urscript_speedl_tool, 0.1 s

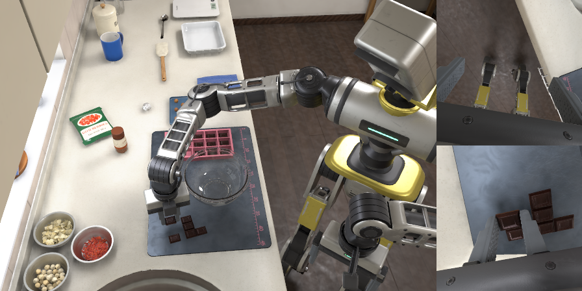R -132 966 622, -1 100 0, 96 1 28, 29. L 250 782 375, 0 100 0, -83 0 56, 110. Base. Camera 1011, 0 73 68, 100 0 0

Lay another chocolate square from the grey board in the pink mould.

speedl(in_tool([0.251, -0.008, -0.053, 0.00, -0.05, 0.09]), a=5) # right
rq_move(194) # right
speedl(in_tool([0.000, 0.000, 0.000, 0.00, 0.00, 0.00]), a=5) # left
rq_move(0) # left
set_base([0.000, 0.000, 0.00])
